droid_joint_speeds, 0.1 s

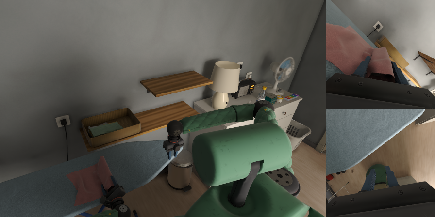R joints 91 53 -101 126 -96 81 73, 612 -189 83, 0 0 -100, 0 -100 0, 29. L joints 59 54 -104 129 -42 -84 -40, 660 190 20, 100 0 0, 0 -83 55, 57. Torso joints 725. Base. Camera -119 344 975, 72 -45 -53, -50 -86 4

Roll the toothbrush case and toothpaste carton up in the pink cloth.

[0.00, 0.00, 0.00, 0.00, 0.00, 0.00, 0.00, 0.74, -0.03, 0.05, 0.08, 0.03, 0.05, 0.06, 0.41, 0.52, -0.001, 0.000, 0.000, 0.00]
